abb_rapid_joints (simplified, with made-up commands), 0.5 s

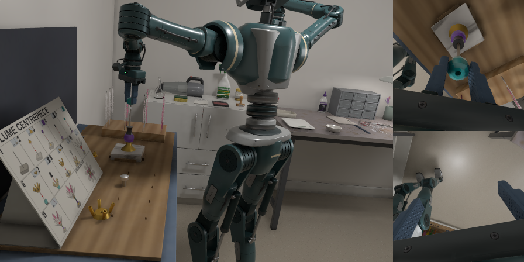R joints 17 124 -4 99 125 -99 5, 313 -475 502, 0 0 -100, 0 -100 0, 110. L joints -7 102 -5 126 -88 73 -49, 322 379 246, 0 0 -100, 100 8 0, 30. Torso joints 487. Base. Camera -784 1070 548, 69 -66 -30, -66 -74 11
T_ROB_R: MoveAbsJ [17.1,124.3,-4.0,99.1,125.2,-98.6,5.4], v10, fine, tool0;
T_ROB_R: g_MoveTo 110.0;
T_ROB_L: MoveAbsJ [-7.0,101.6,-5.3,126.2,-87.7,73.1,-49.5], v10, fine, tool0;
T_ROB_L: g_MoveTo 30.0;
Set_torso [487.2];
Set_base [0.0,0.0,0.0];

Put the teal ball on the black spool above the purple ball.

T_ROB_R: MoveAbsJ [17.1,124.2,-4.0,99.1,125.1,-98.6,5.4], v10, fine, tool0;
T_ROB_L: MoveAbsJ [-30.1,101.1,6.4,124.0,-95.5,64.5,-46.7], v200, fine, tool0;
T_ROB_L: g_MoveTo 0.2;
